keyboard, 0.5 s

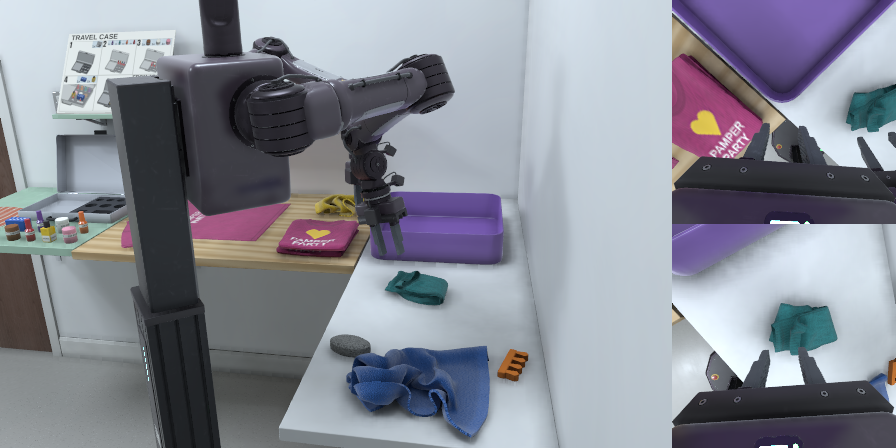R 107 544 1353, 22 97 -10, 77 -24 -59, 40. L 52 498 1525, 0 100 -1, 45 0 -89, 40. Base. Camera 645, -1 33 94, 100 4 0

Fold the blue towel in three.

R> d19 r27 s6 i5 j11 L> s1
